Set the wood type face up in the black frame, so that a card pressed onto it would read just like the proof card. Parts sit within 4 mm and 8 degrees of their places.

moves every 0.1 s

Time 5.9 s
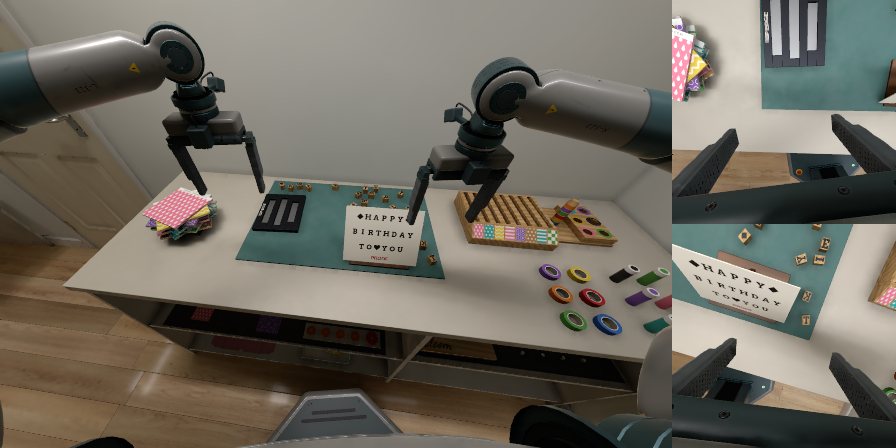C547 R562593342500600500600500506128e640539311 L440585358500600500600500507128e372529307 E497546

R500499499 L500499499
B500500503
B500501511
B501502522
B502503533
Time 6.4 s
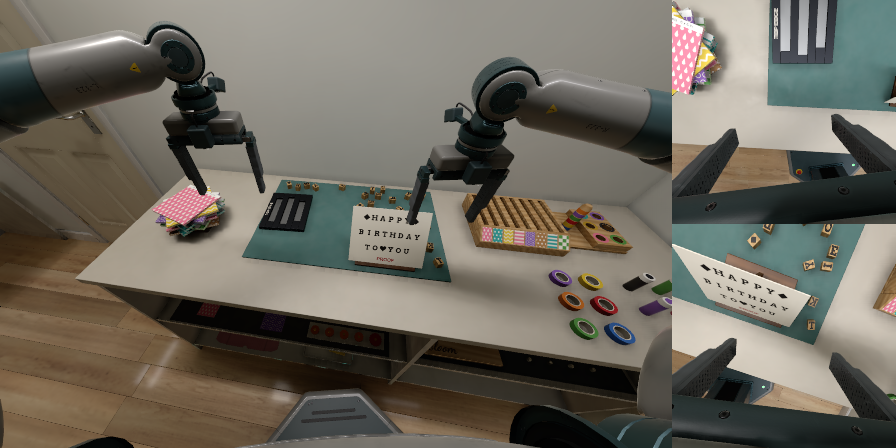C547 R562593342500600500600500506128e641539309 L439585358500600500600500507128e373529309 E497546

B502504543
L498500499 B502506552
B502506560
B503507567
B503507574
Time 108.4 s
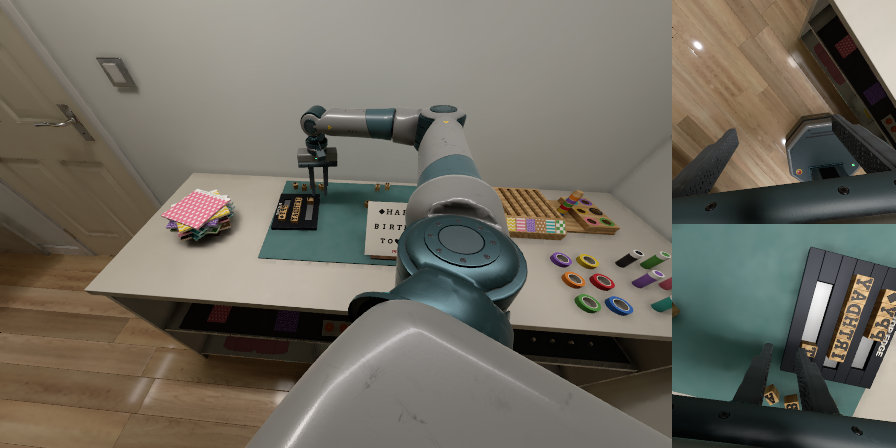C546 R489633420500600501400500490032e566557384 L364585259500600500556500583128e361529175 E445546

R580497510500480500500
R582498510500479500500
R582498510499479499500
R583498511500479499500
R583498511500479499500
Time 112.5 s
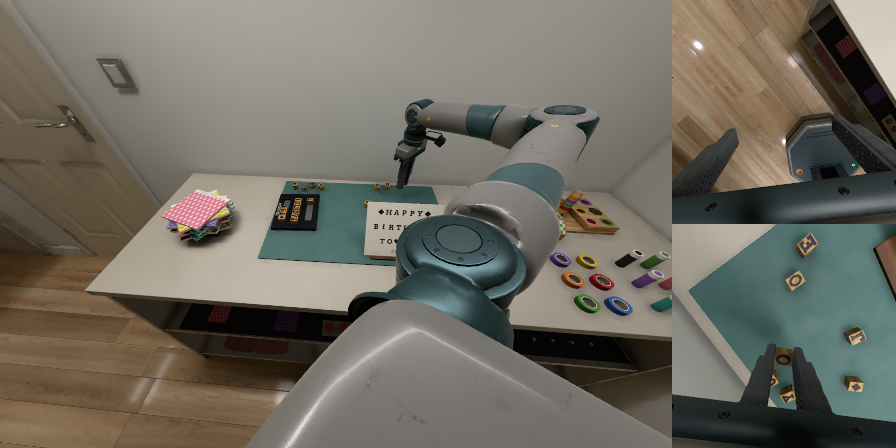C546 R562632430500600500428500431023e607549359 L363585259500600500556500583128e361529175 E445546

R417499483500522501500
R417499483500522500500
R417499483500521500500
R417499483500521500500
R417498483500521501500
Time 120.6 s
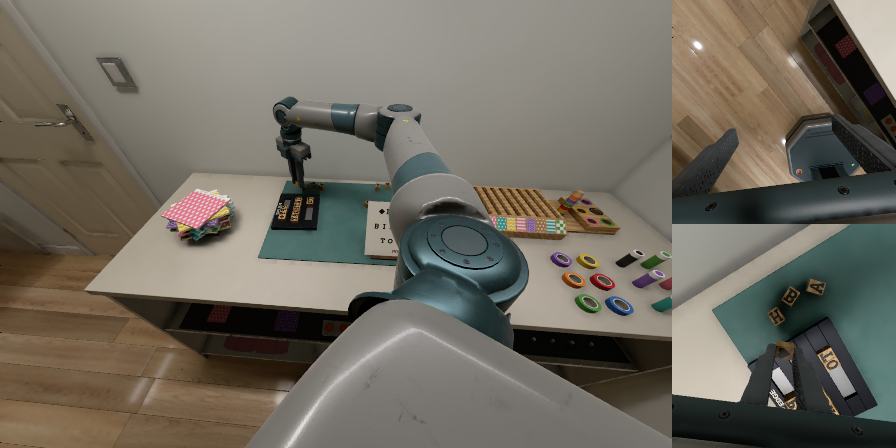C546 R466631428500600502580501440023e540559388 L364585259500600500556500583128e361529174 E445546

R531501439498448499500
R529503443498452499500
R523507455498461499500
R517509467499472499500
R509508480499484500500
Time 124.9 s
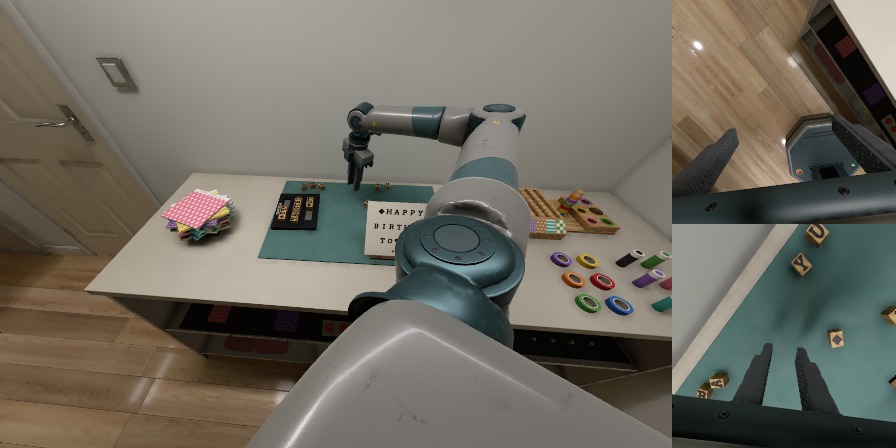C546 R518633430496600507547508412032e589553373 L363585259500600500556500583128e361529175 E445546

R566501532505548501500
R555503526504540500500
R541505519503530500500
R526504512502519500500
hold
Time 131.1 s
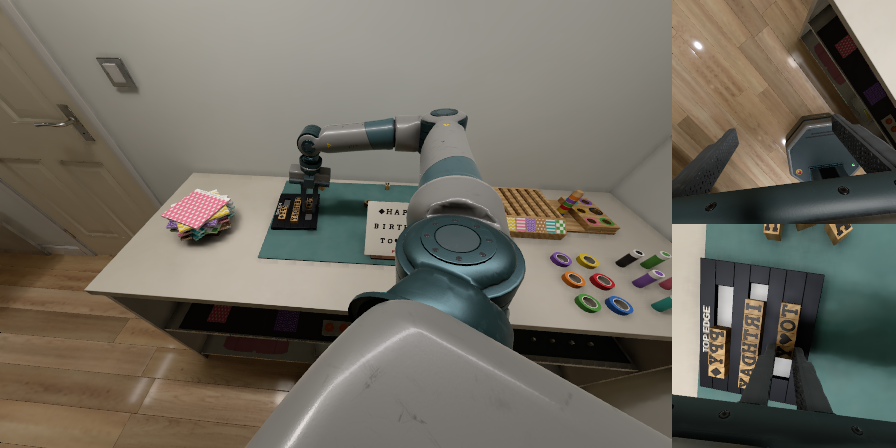C546 R476641404489599500599511499023e566559384 L364585259500600500556500583128e361529175 E445546

R500499499500500500509
hold
hold
R501496499
R501487499
R503479500500501500500
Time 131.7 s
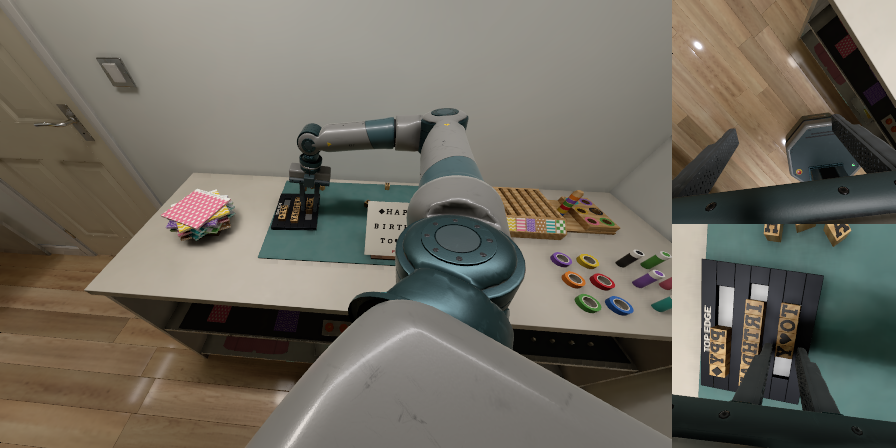C546 R477639404489599500599511499032e566559384 L364585259500600500556500583128e361529175 E445546

R512477500500505500500
R527481501500511499500
R547488502500520498500
R563492503500527498500
R575495504500532498500
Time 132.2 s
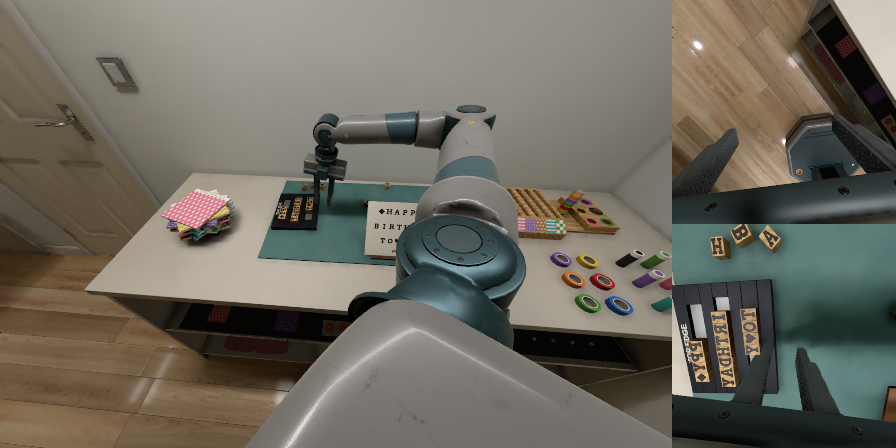C546 R493633406491600503596509475032e577556379 L364585259500600500556500583128e361529175 E445546

R581497505499534498500
R583498505499536498500
R584499505498536498500
R584499504498536498500e548489463
R584498504498536498500e544492462
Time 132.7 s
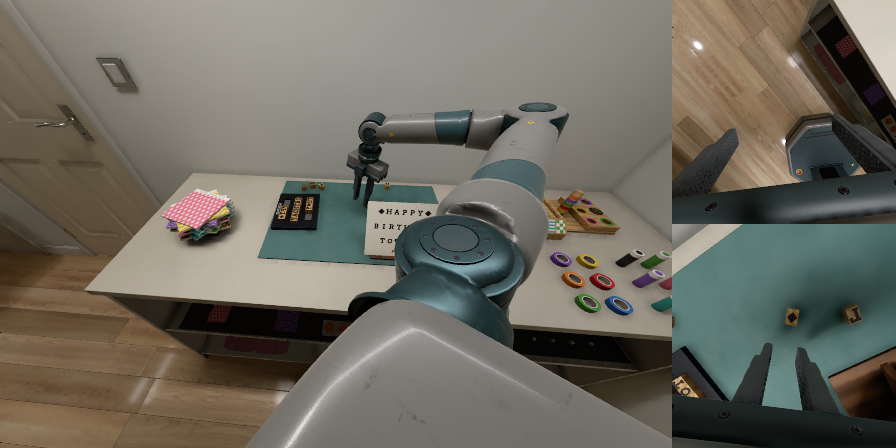C546 R527633409495600504571506430032e601550365 L363585259500600500556500583128e361529175 E445546

R584498505498536498500
R584499505498536498500
R584499505498536498500
R583499504498535498500
R579500504498534499500e522494471
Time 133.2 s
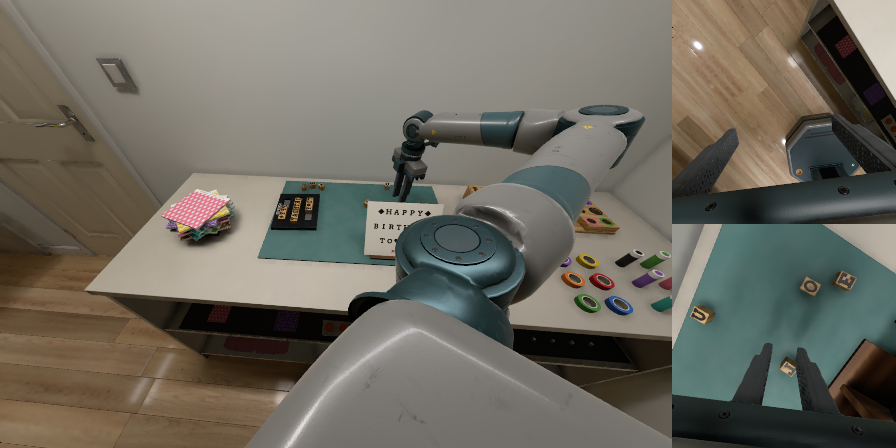C546 R562633411499600502526502404032e616546349 L363585259500600500556500583128e361529175 E445546

R571502503498530499500e518497475
R555505503498524500500
R539507501499516499500
R521506500500509499500
R510502499
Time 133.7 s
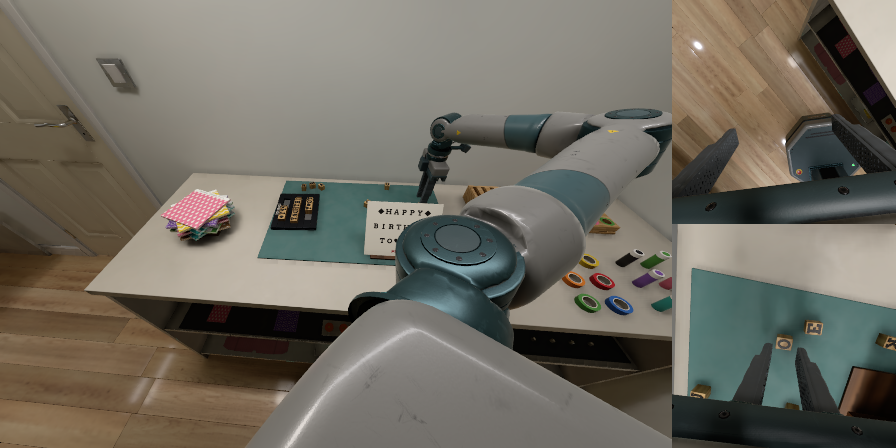C546 R581636413500600500498500400032e622545341 L363585259500600500556500583128e361529175 E445546

R503500499
R501499499500500500500
hold
hold
R500500499
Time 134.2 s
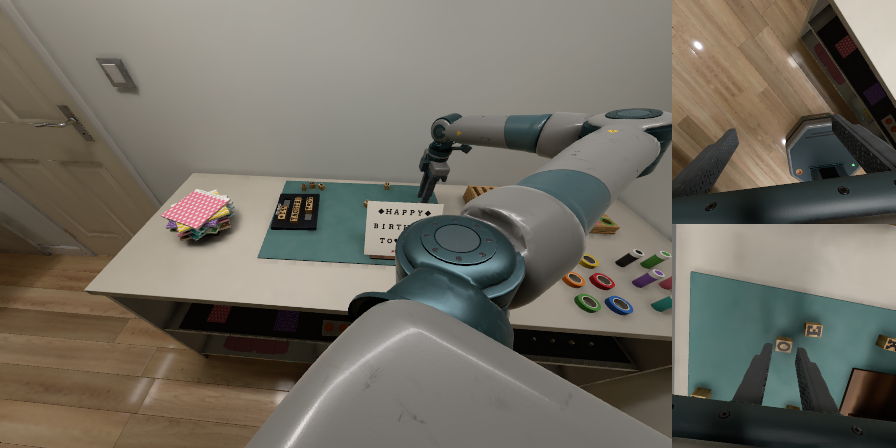C546 R582636413500600500498500400032e622545341 L363585259500600500556500583128e361529175 E445546

R500507499
R500515499500499500500
R500518499
R500517499
R500510499
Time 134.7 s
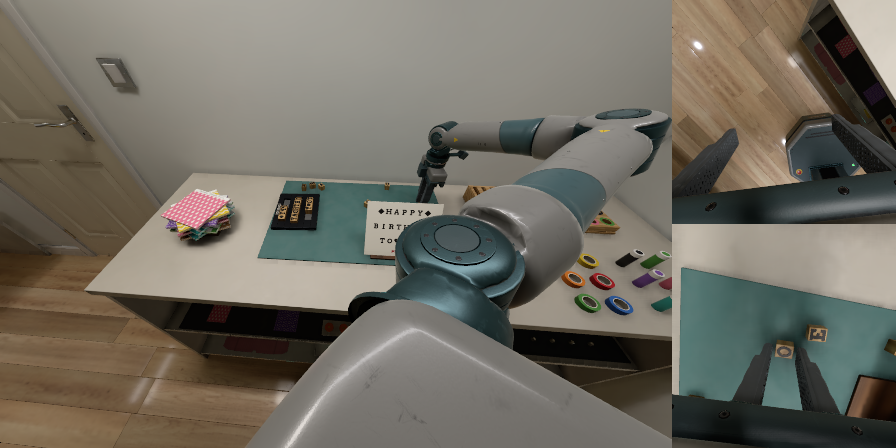C546 R582642413500600500499500400032e621546343 L363585259500600500556500583128e361529175 E445546

R500505499501500500486
hold
hold
hold
R500497499500499500494
R500486499
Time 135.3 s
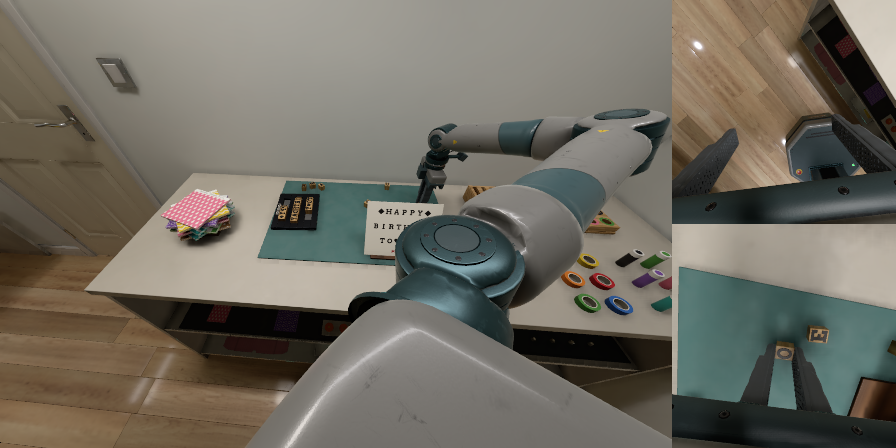C546 R582643413500600500499500400023e621546343 L363585259500600500556500583128e361529175 E445546

R498474498e502499497
R488468497500495500500e502499497
R475470495500490500500
R456478493500481500500
R439487492500474500500
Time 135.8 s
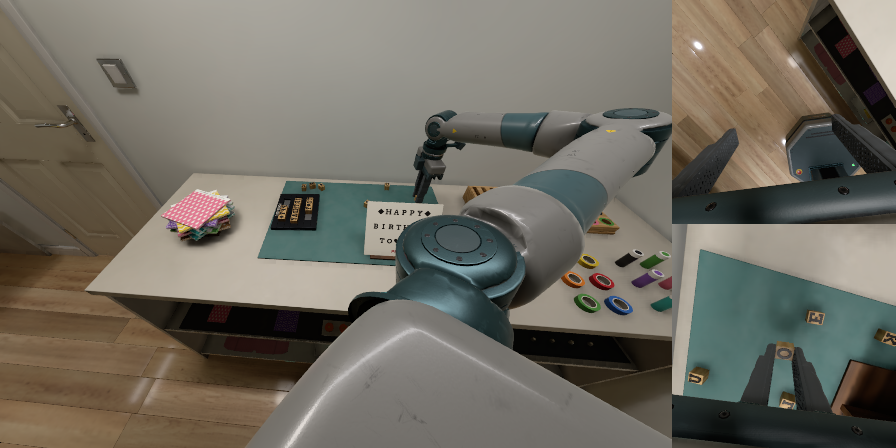C546 R574633412500600501509501400023e621545343 L363585259500600500556500583128e360529175 E445546

R426494490499469500500
R420497489499466500500e471509537
R417498488500465500500e465513541
R417499489500464500500e461514542
R416498489500464501500e456513543
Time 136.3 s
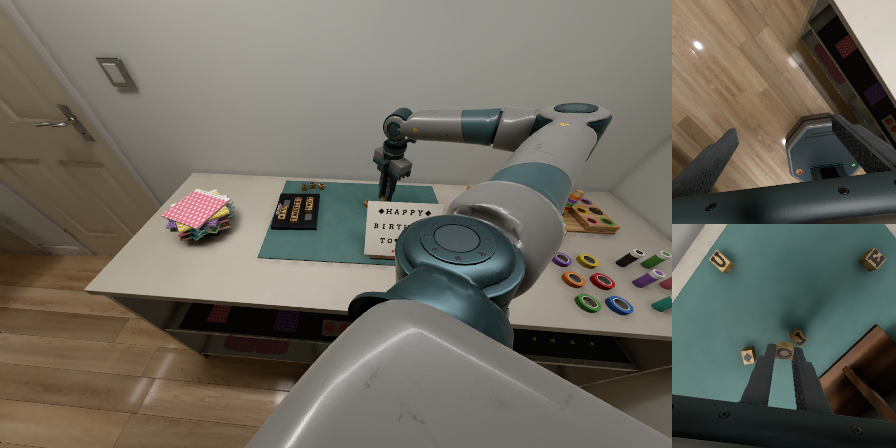C546 R542631408501600500555500417023e609548357 L363585259500600500556500583128e361529175 E445546

R416499488500464501500e451514544
R416499488500464500500
R416499488500464500500
R416498488500465500500
R418499488500465501500
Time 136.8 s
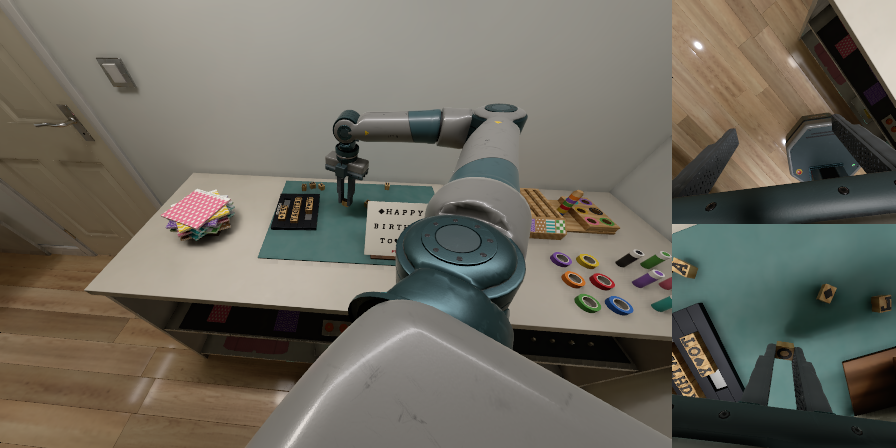C546 R506631403501600500590499456023e586554375 L363585259500600500556500583128e361529175 E445546

R422500489500467501500
R430502490500470501500
R444506492500476500500
R460509493501483500500
R477507496501490501500
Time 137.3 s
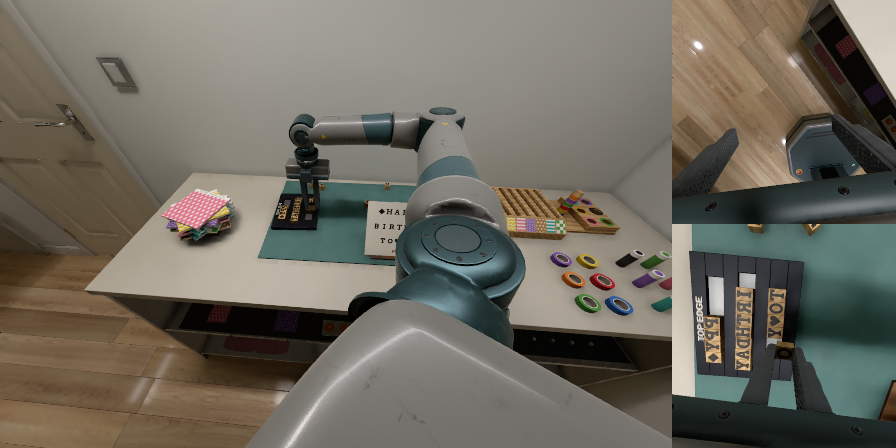C546 R479633399501600500600499495023e563559385 L364585259500600500556500583128e361529175 E445546

hold
R498500499
hold
hold
hold
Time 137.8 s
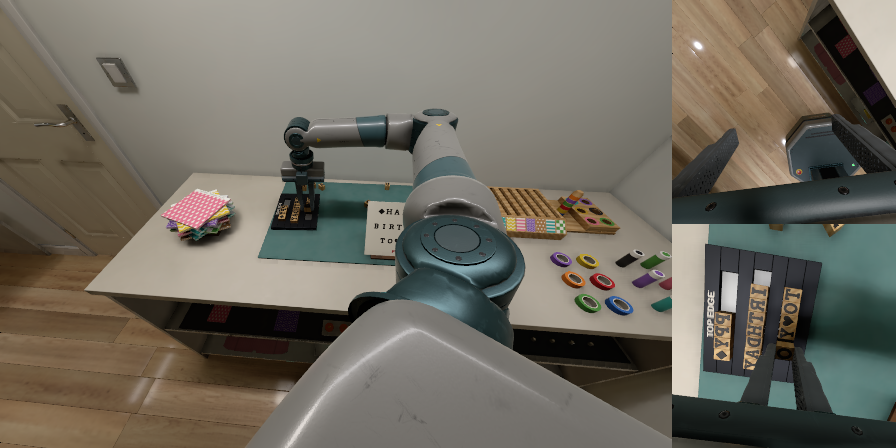C546 R476634399500600500600500499023e561560385 L364585259500600500556500583128e361529175 E445546

R501507499
R501514498
R501517498
R500514499500500500500
R500511501e495502501
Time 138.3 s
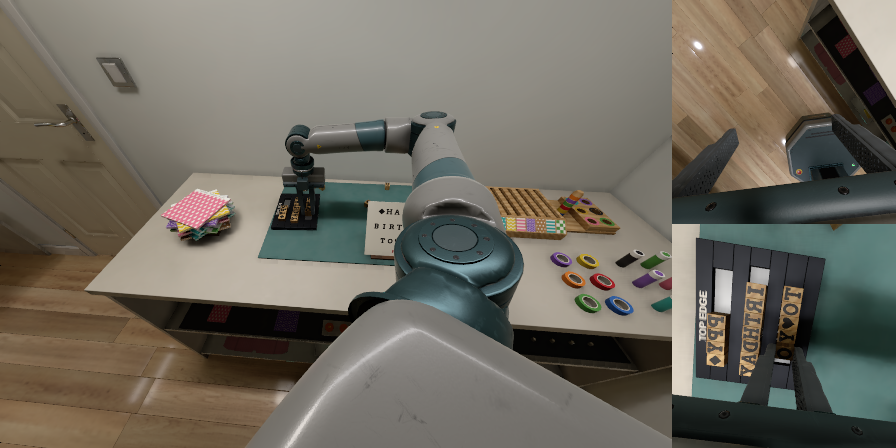C546 R476640399500600500600500499023e560561385 L364585259500600500556500583128e361529175 E445546

R500508502e496501501
Re496500501
R500501500
hold
hold
R501500500500500500510
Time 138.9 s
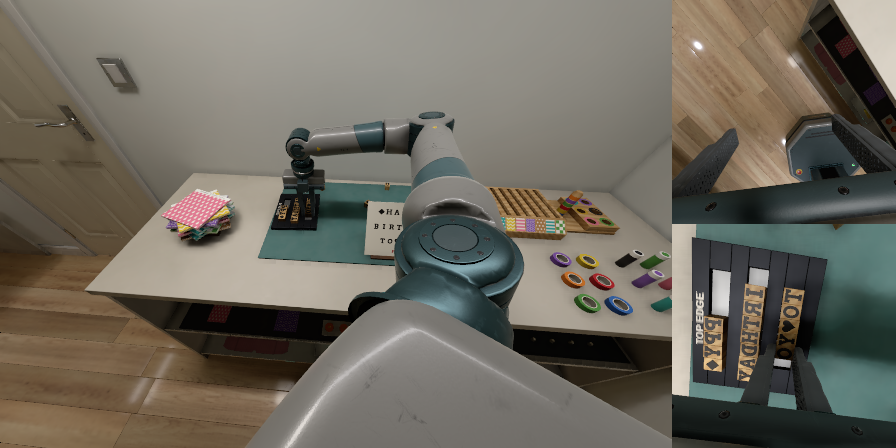C546 R476642400500600500600500499023e560562385 L364585259500600500556500583128e361529175 E445546

R501500500500500500509
R501498499
R500487498
R502477499500501500500
R510474504500506500500
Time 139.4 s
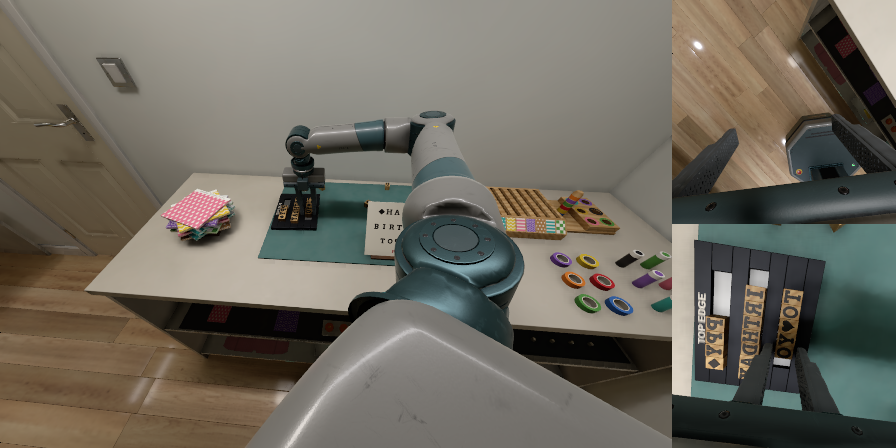C546 R477639400500600500600500499032e560561385 L364585259500600500556500583128e361529175 E445546

R521478511500513501500
R538485521501523502500
R553491529501531503500
R565495535501537503500
R570497537501541503500
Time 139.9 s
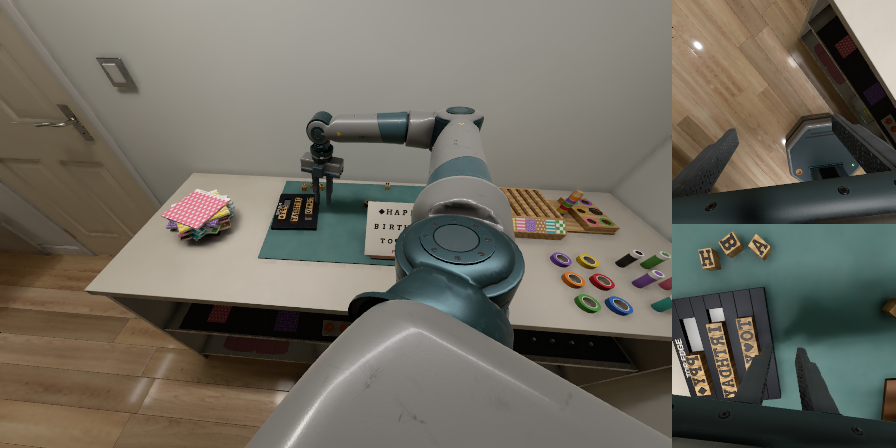C546 R493633409497600501594503466032e575557381 L364585259500600500556500583128e361529175 E445546

R571497539502543503500
R572498539503543503500
R572498540503543503500
R573499540504543502500
R572498540504543502500e526495483
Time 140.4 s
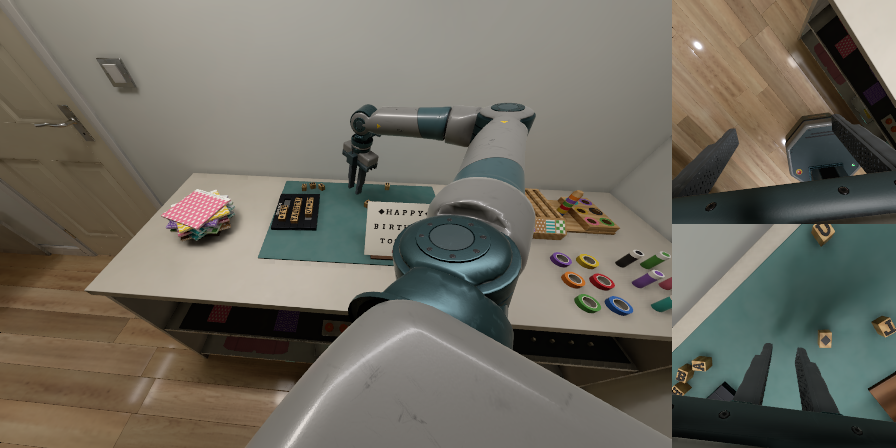C546 R522633427495600506556508417032e593552371 L363585259500600500556500583128e361529175 E445546

R572498539504542501500e522497486
R567500537504540501500e515499489
R561501533504536500500e510499493
R548504525503529500500
R535505518502521499500
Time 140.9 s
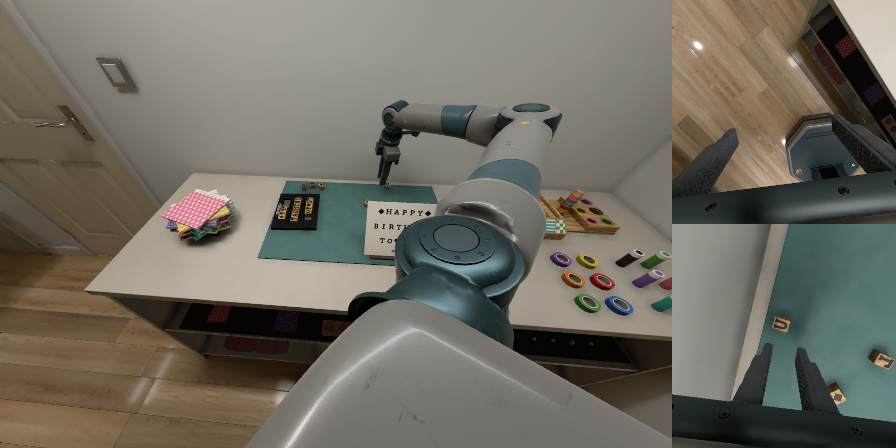C546 R547634441499599512507512401032e599551366 L363585259500600500556500583128e361529175 E445546

R520503510502512499500
hold
hold
hold
hold
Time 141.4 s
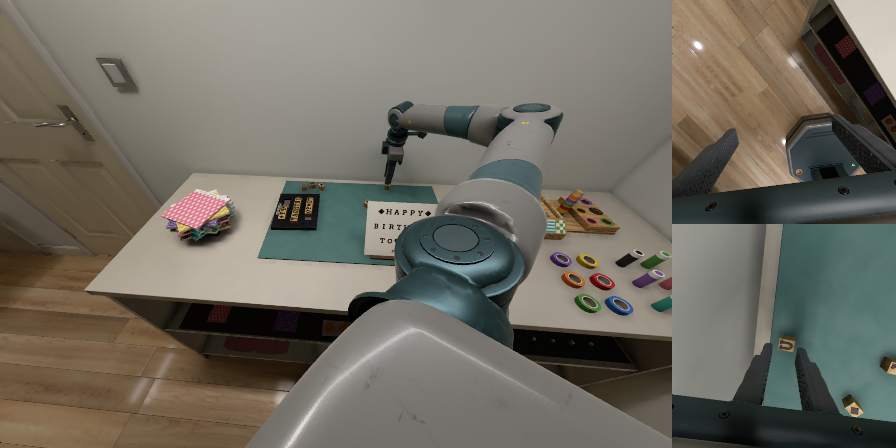C546 R554635445501599514493514401032e600551366 L363585259500600500556500583128e361529175 E445546

R501508499
R501516499500499500500
R501520499
R500517499
R500510499
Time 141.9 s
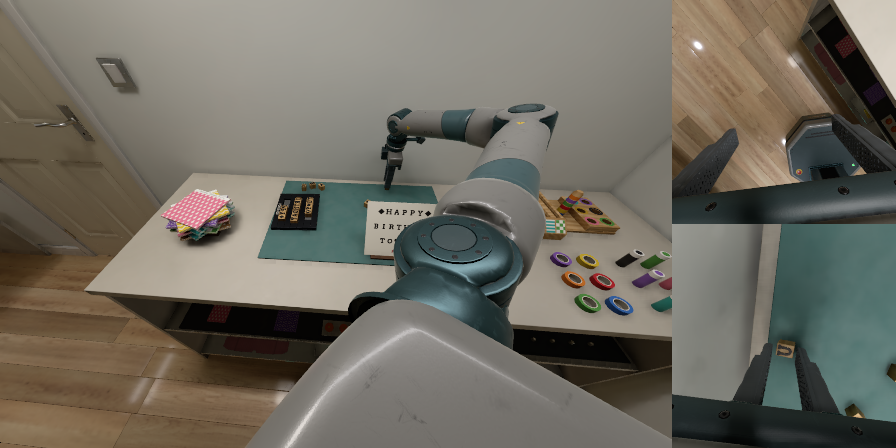C546 R554641445501599514494514401032e598551367 L363585259500600500556500583128e361529175 E445546

R500505499500500500487
hold
hold
hold
R500497498500500500494
R500486498
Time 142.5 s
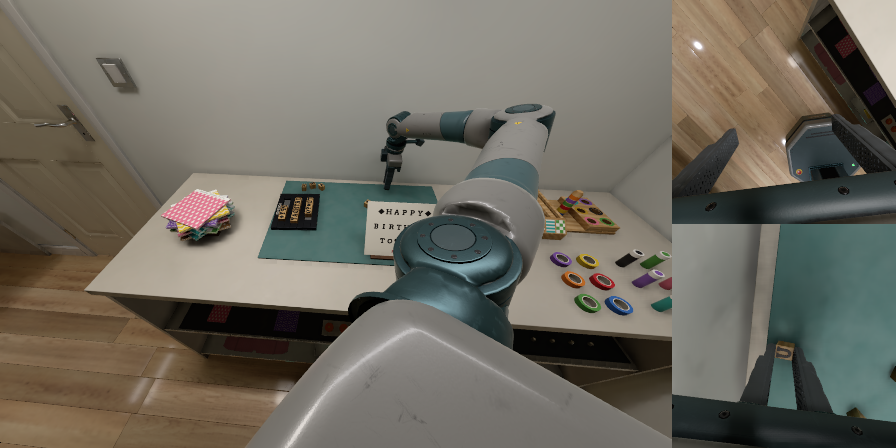C546 R554642445501599514494514401024e598552367 L363585259500600500556500583128e361529175 E445546

R498475497500499501500
R490468492500494501500
R479469485500488500500
R462477475500478500500
R447486466500469500500
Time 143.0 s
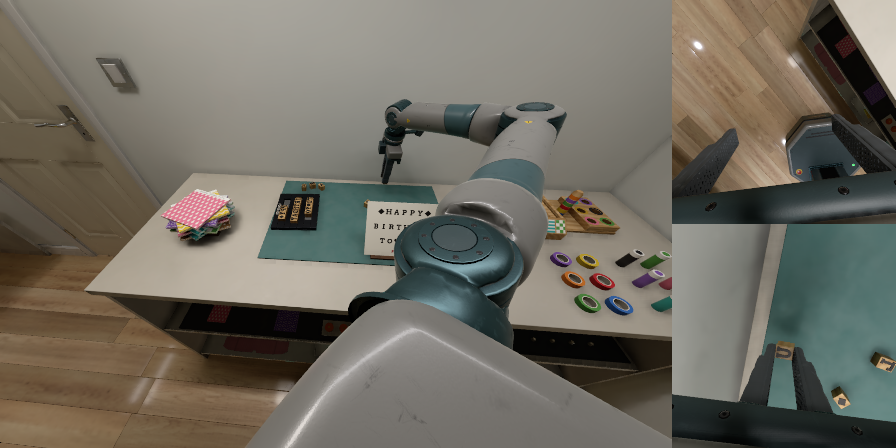C546 R548632441499599514505514401024e600550365 L363585259500600500556500583128e361529175 E445546

R437494459500462500500
R431497455499459500500
R429498453499458500500
R428499452499457500500
R428499452499457500500
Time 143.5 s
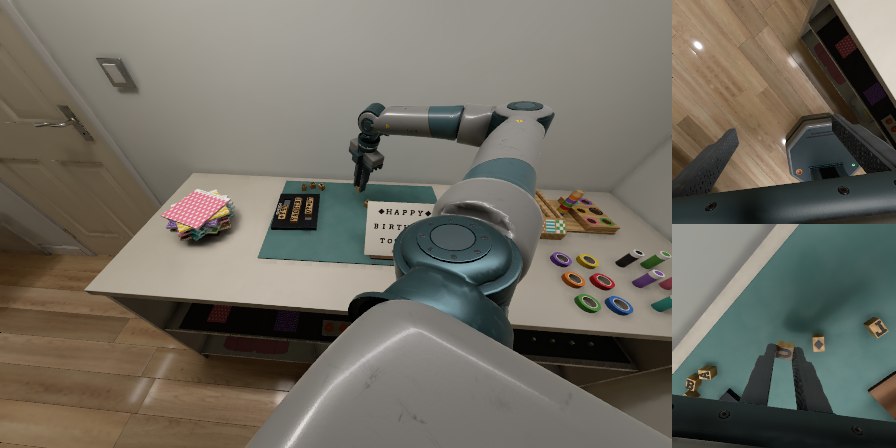C546 R520631423493599512559514421024e596551369 L363585259500600500556500583128e361529175 E445546

R428499453499457500500
R428499453499457500500
R429499453499457500500
R433501455499460500500e454511525
R440502460499464500500e453509522
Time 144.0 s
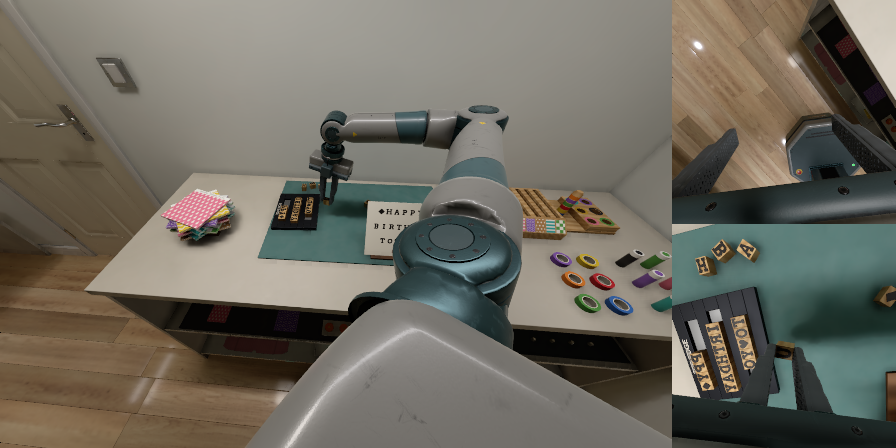C546 R490631404488599504595512470024e580556378 L363585259500600500556500583128e361529175 E445546

R452505468500471500500
R466508477500479500500
R481508486500488500500
hold
hold
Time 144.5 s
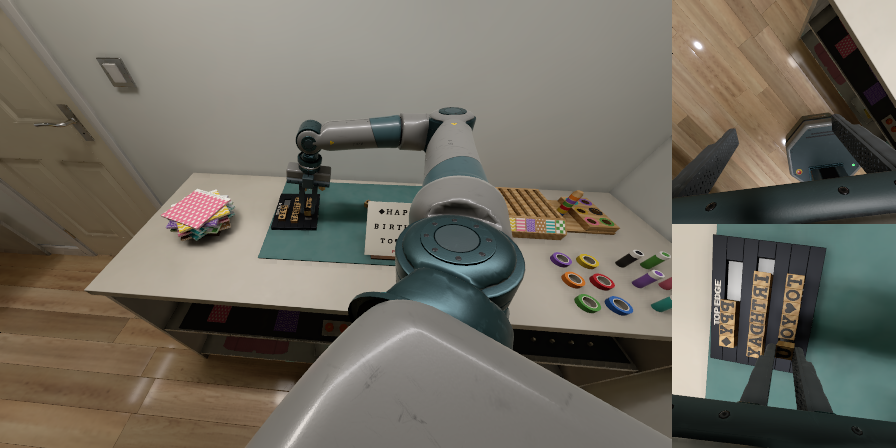C546 R477634395488599500599512499024e569558383 L364585259500600500556500583128e361529175 E445546

hold
hold
R500506500
R500513501
R500516500
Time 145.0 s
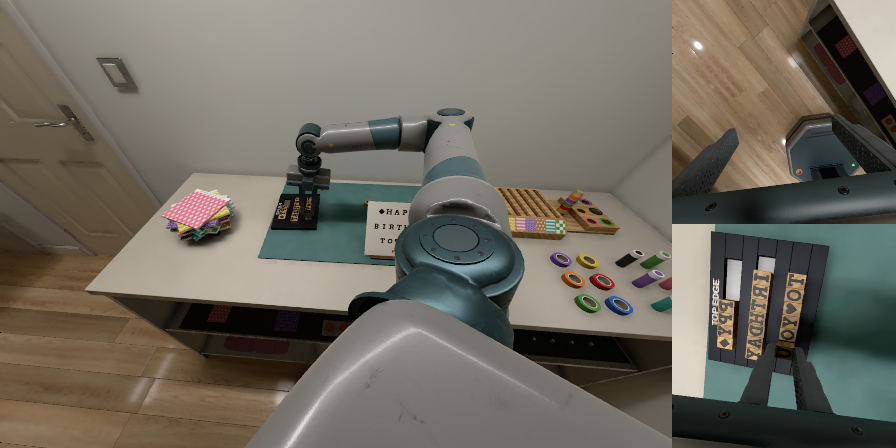C546 R476637395488599500599512499024e568559383 L364585259500600500556500583128e361529175 E445546

R500514500
R500511499
R500508499
R500505499
hold
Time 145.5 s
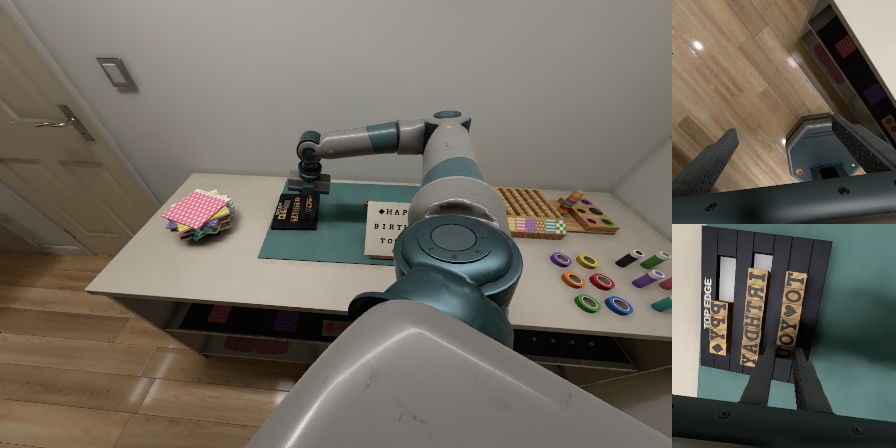C546 R476641395488599500599512499024e568560383 L364585259500600500556500583128e361529175 E445546

hold
R501500499500500500510
R501500499500500500508
hold
hold
R500497498
